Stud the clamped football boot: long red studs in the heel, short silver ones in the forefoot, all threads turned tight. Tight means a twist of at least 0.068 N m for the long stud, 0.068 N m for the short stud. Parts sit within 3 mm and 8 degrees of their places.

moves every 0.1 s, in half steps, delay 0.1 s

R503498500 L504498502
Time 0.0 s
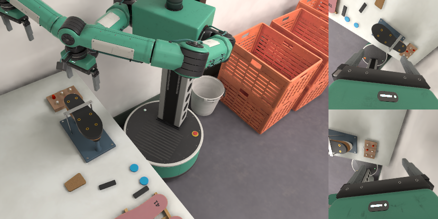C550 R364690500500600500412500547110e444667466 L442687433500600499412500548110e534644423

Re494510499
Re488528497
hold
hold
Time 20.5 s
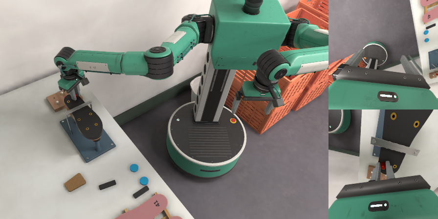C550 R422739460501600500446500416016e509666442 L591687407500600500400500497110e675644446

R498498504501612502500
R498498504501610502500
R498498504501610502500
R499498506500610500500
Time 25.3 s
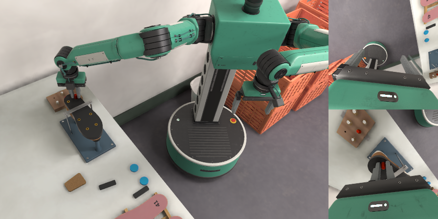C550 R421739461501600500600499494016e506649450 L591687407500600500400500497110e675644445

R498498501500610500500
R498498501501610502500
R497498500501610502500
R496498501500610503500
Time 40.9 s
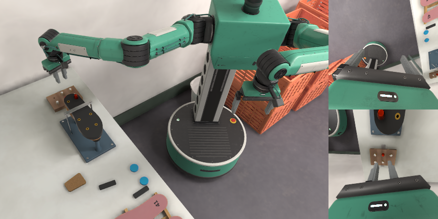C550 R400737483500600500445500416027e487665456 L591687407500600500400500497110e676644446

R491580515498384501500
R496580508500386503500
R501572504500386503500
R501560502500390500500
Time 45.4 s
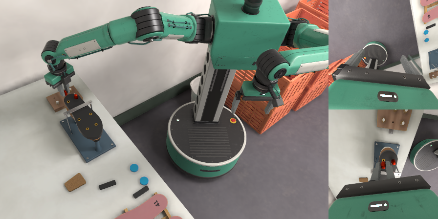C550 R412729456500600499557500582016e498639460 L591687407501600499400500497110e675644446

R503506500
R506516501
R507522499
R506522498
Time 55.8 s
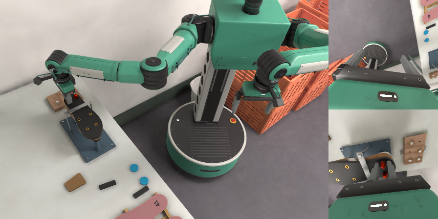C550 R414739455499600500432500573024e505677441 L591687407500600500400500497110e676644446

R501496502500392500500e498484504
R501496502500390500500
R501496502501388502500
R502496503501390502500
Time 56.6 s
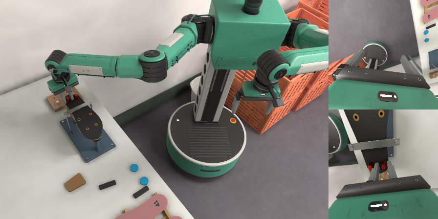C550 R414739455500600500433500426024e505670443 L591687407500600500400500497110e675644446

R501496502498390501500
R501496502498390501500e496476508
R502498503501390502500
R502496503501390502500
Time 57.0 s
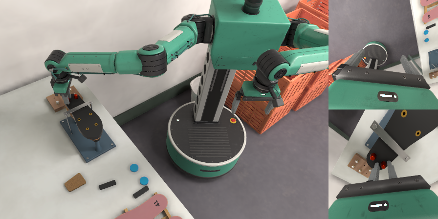C550 R414739455500600500511500401024e504665445 L591687407500600500400500497110e676644446

R501496502500390500500
R501496502500390500500
R502498503500392500500
R502498503500390500500
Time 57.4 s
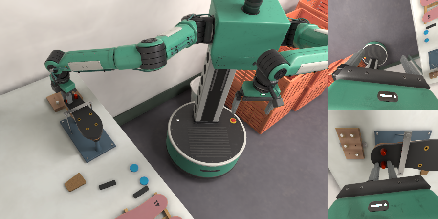C550 R414739455500600500581500441024e503660447 L591687407501600500400500497110e676644445

R501496502500390500500
R501496502500390500500
R501496502500390500500e486466524
R502496503499392498500
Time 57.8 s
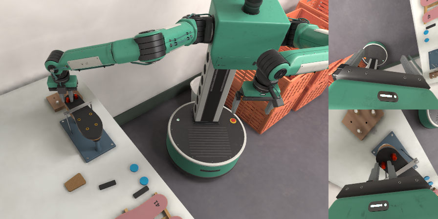C550 R413739455500600501598500521024e501654450 L591687407500600500400500497110e676644445

R502496503499396498500
R501496502498406501500
R503496500498444501500
R502498503500482500500
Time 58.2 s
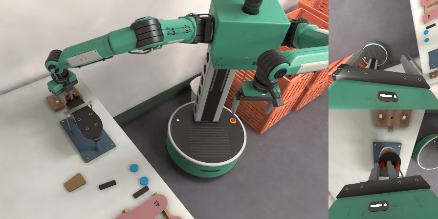C550 R413739455500600499559501580024e498645456 L591687407500600500400500497110e676644446

R501498502
hold
R502498503500504500486
R502498503500526500500
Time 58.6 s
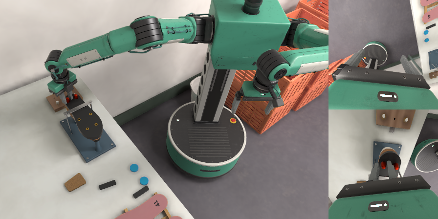C550 R413739455500600500557500582024e498645457 L591687407501600500400500497110e676644446

R502496503500552500500
R502496503500580500500
R501496502500600500500
R501496502501608502500
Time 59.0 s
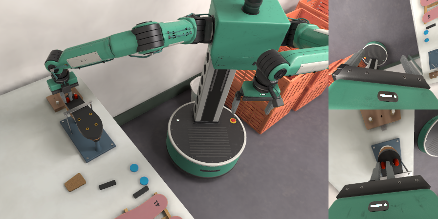C550 R414739455500600500588500548016e499648454 L591687407501600500400501497110e676644446

R501498502501610502500
R501498502500610500500
R501498502500610500500
R500498503501610502500
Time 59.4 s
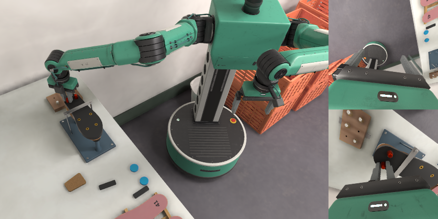C550 R414739455501600500594499467016e501655449 L591687407500600500400500497110e676644446

R500498503501610502500
R500498503501610502500
R500498503500610503500
R500498503500610503500
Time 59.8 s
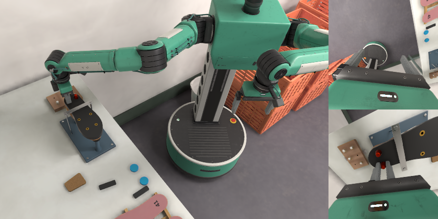C550 R414739455500600500538500408016e503662446 L591687407500600500400500497110e675644446

R500498503500610500500
R500498503500610500500
R501498504500610500500
R501498504500610500500
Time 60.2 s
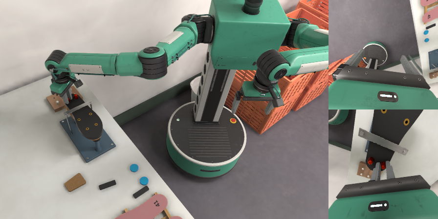C550 R414739454500600499457500410016e504667444 L591687407500600500400500497110e675644446

R501498504500610500500
R501498504500610500500
R501498504502612499500
R502498506502612499500
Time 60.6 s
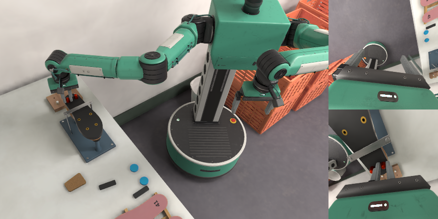C550 R414739454500600499404500471016e505671442 L591687407500600500400500497110e675644446

R502498506500610500500
R502498506500610500500
R502498506502608499500
R502498506502602499500
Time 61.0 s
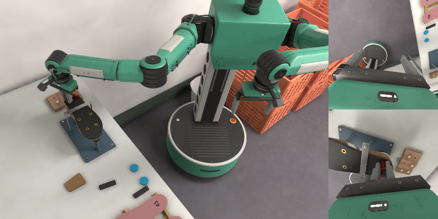C550 R414739454499600499415500552016e505675442 L591687407501600500400500497110e676644446

R504498505500592500500
R504498505500560500500
R504498505499522498510
R504498505500480500508
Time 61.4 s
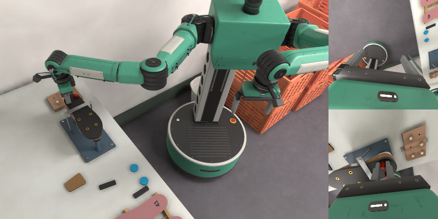C550 R414739454499600500455500589017e505678441 L591687407501600500400501497110e676644446

R504498505500444500500
R502498503500416500500
R501498502500398500500
R501496502500390500500
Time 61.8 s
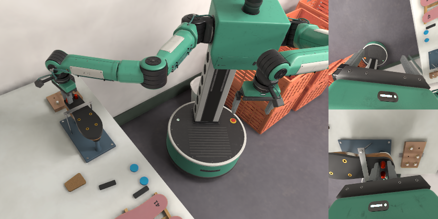C550 R414740455500600500419500559024e505676441 L591687407500600500400500497110e676644446

R501496502501390502500
R501496502501390502500
R502496503500390500500
R502496503500390500500
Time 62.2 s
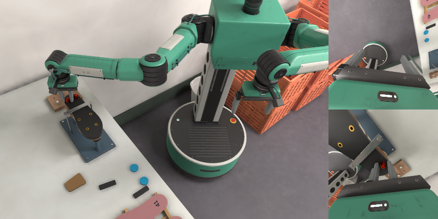C550 R414739455500600500402500479024e505674442 L591687407500600500400500497110e676644446

R501498502501390502500e498484504
R501498502501390502500
R503496500500390500500
R502496503500390500500
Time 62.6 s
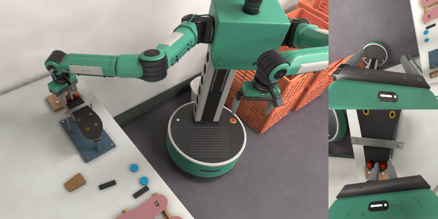C550 R414740455500600500450500414024e504669443 L591687407500600500400500497110e676644446

R502496503498388501500
R502498503500388500500
R501496502500390500500
R501496502500390500500
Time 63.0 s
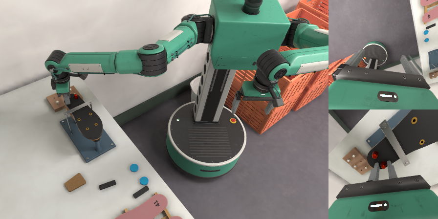C550 R414739455500600500531500405024e504665445 L591687407500600500400500497110e676644446

R501496502500390500500
R502498503500392500500
R502496503498390501500
R502496503498390501500e489468519
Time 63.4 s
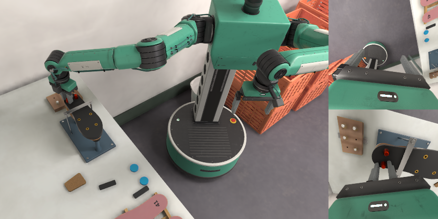C550 R414739455500600500591500459024e503659447 L591687407500600500400500497110e675644446

R501496502500390500500
R501496502500390500500
R501496502500390500500
R502498503500396500500
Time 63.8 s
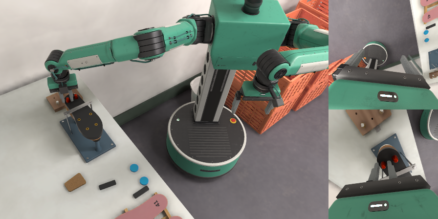C550 R413739455500600500591500540024e501652451 L591687407500600500400500497110e675644446

R504498502500406500500
R503496500500444500500
R501496502500480500500
hold
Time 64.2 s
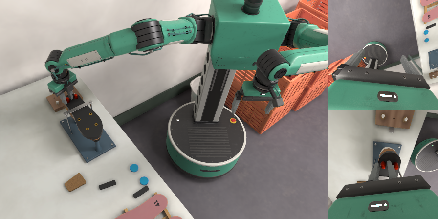C550 R413739454500600500557500582024e499646456 L591687407500600500400500497110e675644446

hold
R502496503500528500486
R502496503500556500500
R503498500498580501500
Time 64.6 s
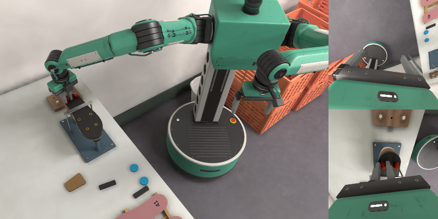C550 R413739455500600500568500574016e499647455 L591687407501600500400500497110e675644446

R503498500500600500500
R501498502500608500493
R501498502500610500500
R501498502501610502500
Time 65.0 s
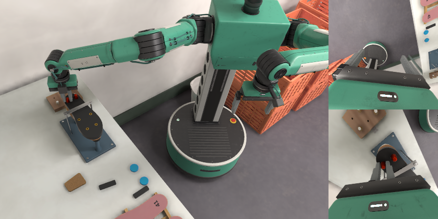C550 R414739455500600500600500508016e501653451 L591687407500600500400500497110e675644446

R501498502501610502500
R501498502500610500500
R501498502498610501500
R501498502501610502500
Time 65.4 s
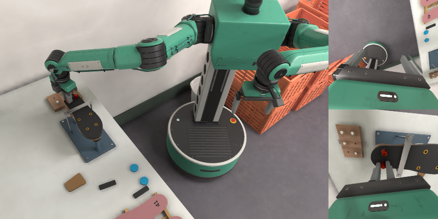C550 R414739455500600500572500431016e503660447 L591687407500600500400500497110e675644446

R500498503500610500500
R500498503500610500500
R500498503501610502500
R500498503501610502500
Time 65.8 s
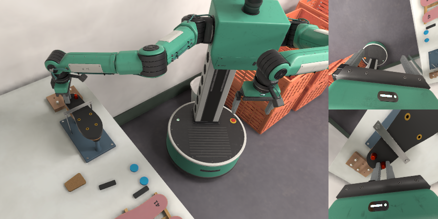C550 R414739454500600500498500400016e504666444 L591687407500600500400500497110e675644446

R500498503500610500500
R501500504500610500500
R501500504501612502500
R501500504501610502500
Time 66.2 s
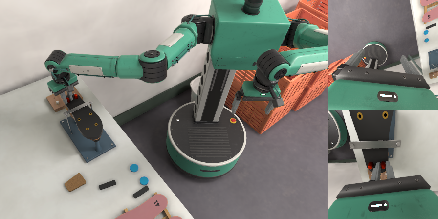C550 R414739454500600500424500435016e505670443 L591687407500600500400500497110e675644446

R501500504500610500500
R501500504500610500500
R502500506500610500500
R502500506500610500500
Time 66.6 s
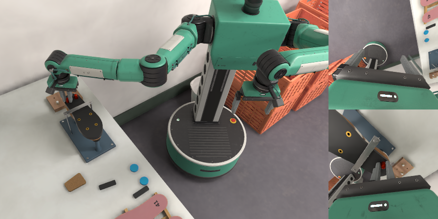C550 R414739454500600500401500512016e505674442 L591687407500600500400500497110e675644446

R504500505500610500500
R504500505500604500500
R504500505499592498500
R504500505499560498500
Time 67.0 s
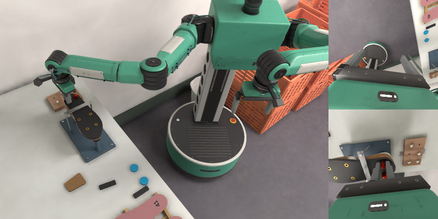C550 R414739454499600500440500580016e505677441 L591687407501600500400501497110e675644446

R504500505502522499510
R504498505502480499508
R504498505500444500500
R502498503500416500500
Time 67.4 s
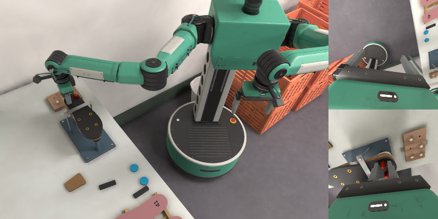C550 R414740455500600500444500583024e505678441 L591687407500600500400500497110e675644446

R502498503500398500500
R501498502500390500500
R501496502500390500500
R502496503500390500500
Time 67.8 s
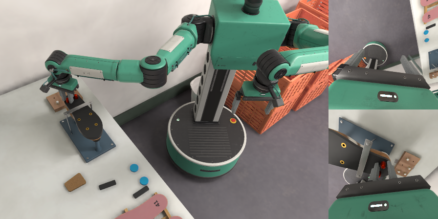C550 R414740454500600500402500520024e505676442 L591687407500600500400500497110e675644446

R502496503500390500500
R501496502501390502500e498480504
R501498502500390503500
R504496502500390500500
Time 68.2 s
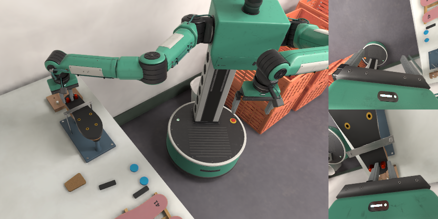C550 R414739455500600500419500441024e505672443 L591687407501600500400500497110e675644446

R504496502500390500500
R501498502500390500500
R500498503500390500500
R502496503500390500500
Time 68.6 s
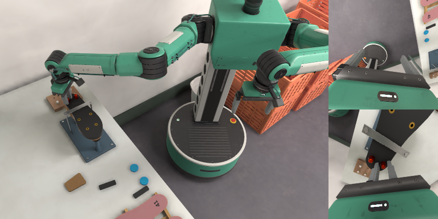C550 R414739455500600500489500401024e504667444 L591687407500600500400500497110e676644446

R502496503498390501500
R502496503498390501500
R501496502500390500500
R501496502500388500500
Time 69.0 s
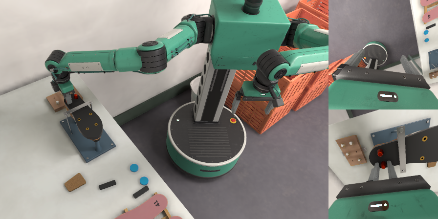C550 R414739455500600500567500425024e503662446 L591687407500600500400500497110e676644446

R501496502500390500500
R502498503498390501500
R502496503498390501500
R502496503500388500500
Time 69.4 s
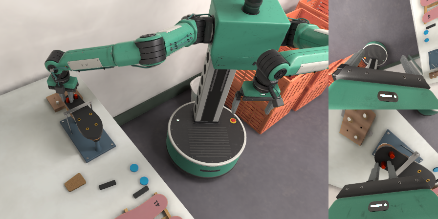C550 R414739455500600500600500500024e502656449 L591687407500600500400500497110e676644446

R501496502500390500500
R501498502500396500500
R501498502500408500500
R501496502500444500500
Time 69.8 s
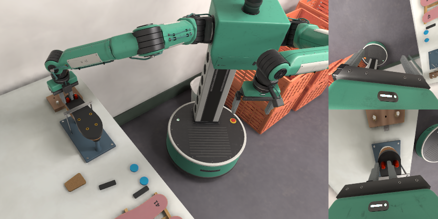C550 R413739455500600500570500572024e500650453 L591687407500600500400500497110e676644446

hold
R504498502498498501500
R504498502
R501496502500500500500
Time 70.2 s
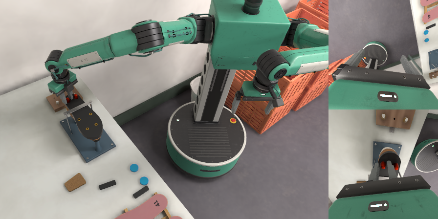C550 R414739455500600500557501582024e499647455 L591687407501600500400500497110e676644446

R501496502
R502498503500504500486
R502498503500526500500
R502496503500552500500
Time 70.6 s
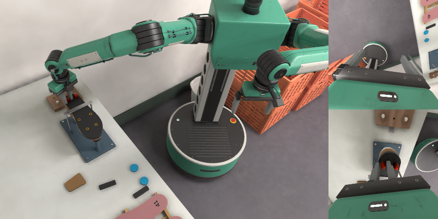C550 R414739455500600500560500580017e499647455 L591687407501600500400500497110e676644446

R502496503500580500500
R502498503500600500500
R502498503501608502500
R501498502500610500500
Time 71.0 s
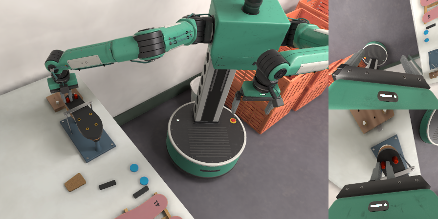C550 R414739455500600500596500528016e501652451 L591687407501600500400500497110e676644446

R501498502500610500500
R501498502500610500500
R501498502500610500500
R501498502500610500500
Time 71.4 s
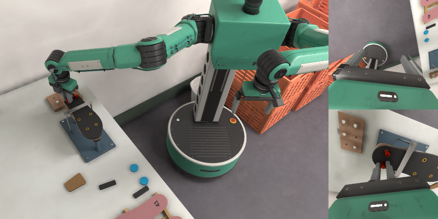C550 R414739455500600500585500448016e503659447 L591687407500600500400500497110e676644446

R501498502501610502500
R501498502500610500500
R501498504500610500500
R501498504500610500500
